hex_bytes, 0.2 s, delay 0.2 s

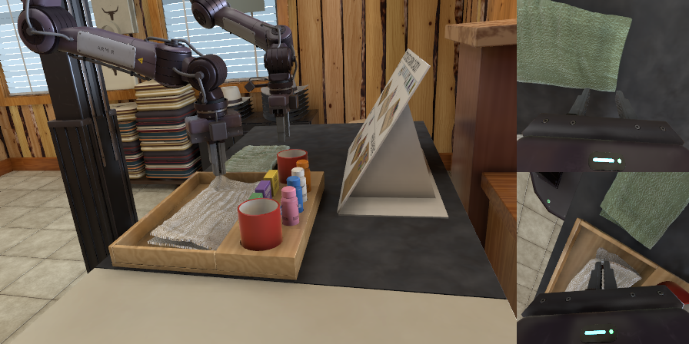R -113 278 850, -1 100 4, 94 0 34, 4. L 47 288 1138, 0 100 0, 26 0 97, 47. Base. Camera 341, -3 33 95, 100 9 0

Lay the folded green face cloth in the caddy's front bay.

8447FE8848057F17E5F3A80080080080080080091D800800800
